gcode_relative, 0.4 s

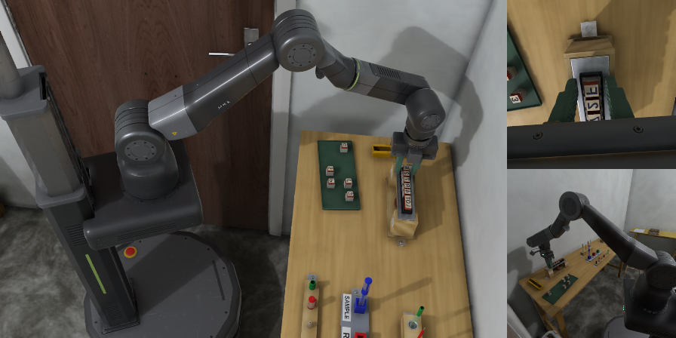R 724 -152 99, 0 0 -100, 92 -39 0, 32. Base. Camera 84 -934 1274, 16 60 -78, 96 -27 -1

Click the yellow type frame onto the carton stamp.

G91 G1 X3.8 Y13.3 Z24.4 A0.2 B-2.8 C-8.7 S31.7
